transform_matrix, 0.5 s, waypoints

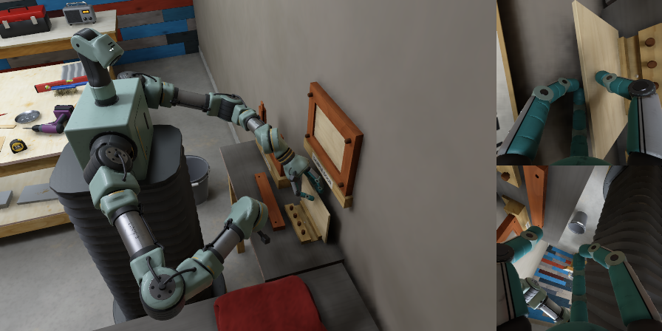R 382 -201 969, -7 64 -76, -99 -11 0, 37, tips 0 -62 147, 7 4 147, -8 4 147. L 654 -110 957, 61 -39 -69, -78 -44 -45, 18, tips 0 34 147, 8 -4 147, -7 -4 147. Base. Camera 366 -965 1841, 5 76 -65, 99 -11 -5
right matrix: 0.080 -0.994 -0.074 0.382 -0.758 -0.109 0.643 -0.201 -0.647 0.004 -0.762 0.969; gripper: 0.037; thumb: 0.000 -0.062 0.147; index: 0.007 0.004 0.147; middle: -0.008 0.004 0.147
left matrix: 0.127 -0.780 0.613 0.654 -0.812 -0.437 -0.387 -0.110 0.570 -0.448 -0.689 0.957; gripper: 0.018; thumb: 0.000 0.034 0.147; index: 0.008 -0.004 0.147; middle: -0.007 -0.004 0.147
base: 0.000 0.000 0.000

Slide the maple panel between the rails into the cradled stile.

right matrix: 0.067 -0.995 -0.076 0.382 -0.756 -0.100 0.647 -0.202 -0.651 0.014 -0.759 0.969; gripper: 0.036; index: 0.007 0.004 0.146; middle: -0.007 0.004 0.147
left matrix: 0.122 -0.874 0.470 0.654 -0.810 -0.361 -0.462 -0.110 0.574 -0.324 -0.752 0.934; index: 0.007 -0.004 0.147; middle: -0.007 -0.004 0.146
base: 0.000 0.000 -0.001
